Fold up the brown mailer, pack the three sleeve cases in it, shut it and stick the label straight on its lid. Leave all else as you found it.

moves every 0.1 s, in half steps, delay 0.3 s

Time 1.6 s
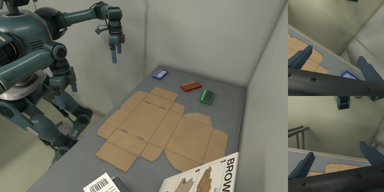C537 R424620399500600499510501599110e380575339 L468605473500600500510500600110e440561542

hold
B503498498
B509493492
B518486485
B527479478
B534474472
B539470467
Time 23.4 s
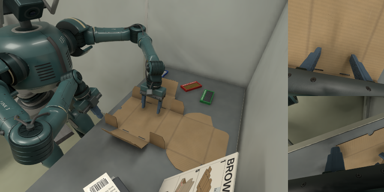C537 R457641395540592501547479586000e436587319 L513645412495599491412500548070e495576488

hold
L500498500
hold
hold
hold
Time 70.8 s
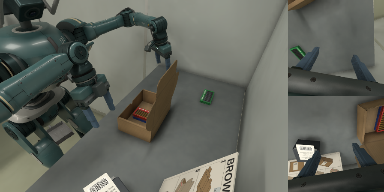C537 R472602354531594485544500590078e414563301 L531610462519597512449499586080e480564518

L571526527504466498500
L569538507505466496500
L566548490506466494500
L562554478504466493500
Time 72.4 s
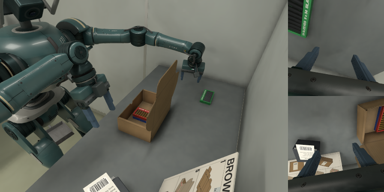C537 R472602354531594485544500590078e414563301 L570633465509594533404500526080e496576476

B501506493
B503513483
B506520473
B508526466
B508529462
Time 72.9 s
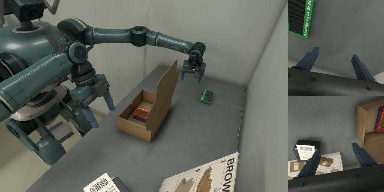C537 R472602354531594485545500589078e413563301 L571633464510594533404500528080e497576476

B509531460
B509529461
B507526466
B505520474
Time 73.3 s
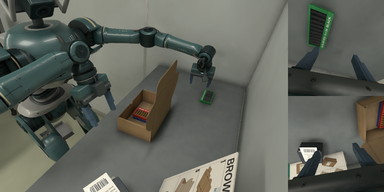C537 R471602355529594481555500584078e408563308 L582633453513594532408500538080e508576473

B503512483
B502505493
hold
hold
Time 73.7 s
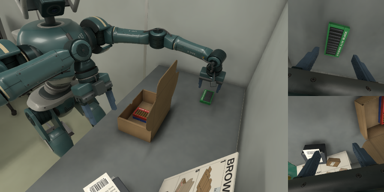C537 R471602356527594479562500578078e403563315 L591633443516594530412500547080e520576470

hold
hold
hold
L509538520
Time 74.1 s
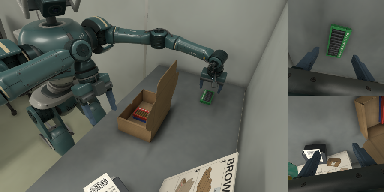C537 R471602355527594479563500578078e403563316 L591633442516594530412500547080e522576469

L516572534500498500500
L513570528
L505546508
L499526497
L499518497
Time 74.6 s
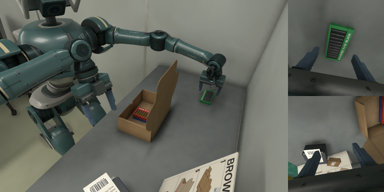C537 R471602355527594479563500578078e402563316 L593641446516594531412500547080e522580469

L500510500
hold
hold
L502500501499500502472
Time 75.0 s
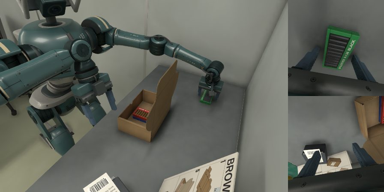C537 R471602355527594479563500578078e402563316 L594648447516594531412500547080e521584468

hold
hold
hold
hold
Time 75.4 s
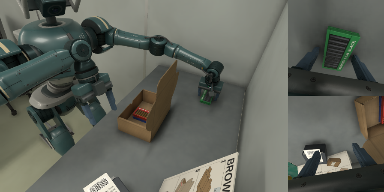C537 R471602355527594479563500578078e402563316 L594648447516594530412500547079e521584467

hold
L498490499
L498472499500500500494
L493452507500504500500
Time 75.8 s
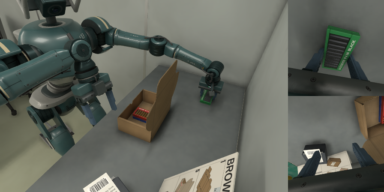C537 R471602355527594479563500578078e403563316 L594648447516594530412500547056e521584467

L478444516499510502500
L465442525499514502500
L452444533498520503500
L440448542497526505500
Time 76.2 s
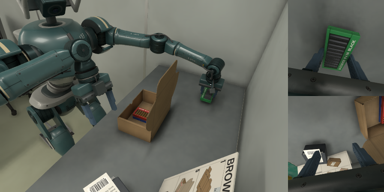C537 R471602355527594479563500578078e402563316 L593643447516594530412500548056e522581472

L431448548497530505500
L425448549497532505500
L423448550497532505500
L423450550497532505500
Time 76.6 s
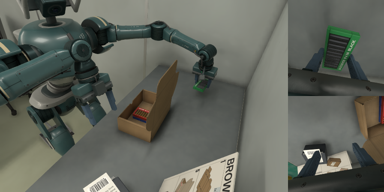C537 R471602355527594479563500578078e402563316 L583631454518595526420499561056e522572495

L419454541498532503500
L412458526498532503500
L406468506498532503500
L403480488499532502500
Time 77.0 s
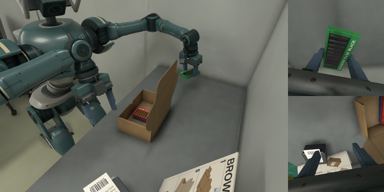C537 R471602355527594479563500578078e402563316 L568622464521596519435499576056e514570518

L402490470499534502500
L405498460499534502500
L406500454500532500500e505488492
L405500451498532499500e510484485
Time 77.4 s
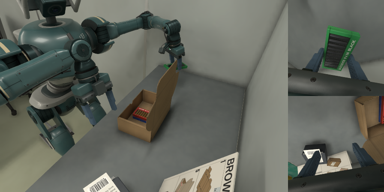C537 R471602355527594479563500578078e402563316 L548614468523597512455500589056e507570530

L413502444498532499500e521484468
L421508430498534499500e533480445
L438512415498534499500e542478424
L456516405498532499500e542480408
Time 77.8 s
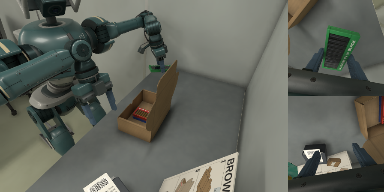C537 R471602355527594479563500578078e403563316 L525613457526596504482501598056e507569530

L472518399499532497500
L483520397499532497500
L487520394499532494500
L487522394499532494500
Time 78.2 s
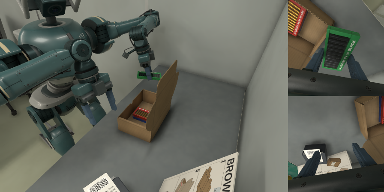C537 R471602355527594478563500578078e403563316 L511615440528596497507502600056e516564514

L488526400499532494500
L491532406499528494500e504506417
L493526436498518496500
L498510473
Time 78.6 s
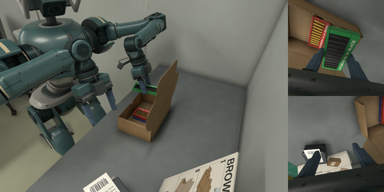C537 R471602355527594478563500578078e403563316 L507620417529595490531500595056e521564491

L500500496498502499500
L502500501
hold
L508524495
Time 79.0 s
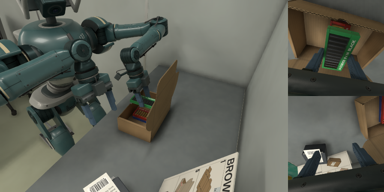C537 R471602355527594479563500578078e403563316 L506625403530594485544500590056e522565479

L515554488
L512564489
L505552496
L500534500
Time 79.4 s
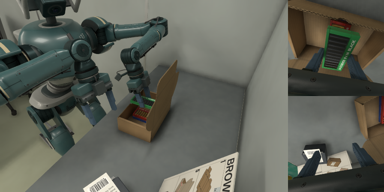C537 R471602355527594479563500578078e403563316 L507627403531594485544500590056e522566479

L500522500
L500512500
L500504500
hold
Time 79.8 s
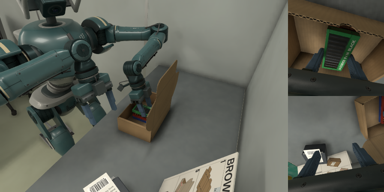C537 R471602355527594479563500578078e403563316 L508639402531594485544500590056e522572477

hold
L500500500500500500522
hold
hold
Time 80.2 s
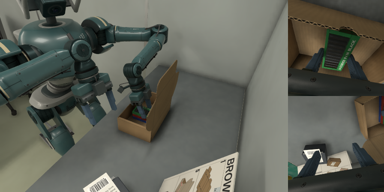C537 R471602355527594479563500578078e403563316 L508641402531594485544500590056e522573476

hold
L500498500
L496470502
L493430503
